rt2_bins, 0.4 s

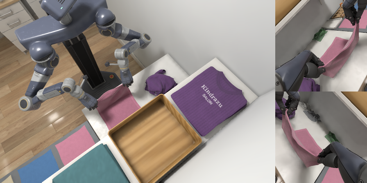R 396 -135 198, 0 0 -100, 93 38 0, 0, tips 16 45 125, 22 55 127, 4 49 127, -12 47 122, -28 49 109. L 397 117 198, 0 0 -100, -93 38 0, 0, tips 17 -42 125, 22 -52 126, 4 -47 125, -13 -47 122, -28 -49 110. Base. Camera 848 -98 1286, -30 22 -93, 59 81 0

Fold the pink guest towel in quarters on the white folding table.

0 141 128 121 126 134 125 254 128 128 128 128 128 128 128 128 128 128 128 128 128 128 128 141 128 121 131 135 130 254 128 128 128 128 128 128 128 128 128 128 128 128 128 128 128 128 128 128
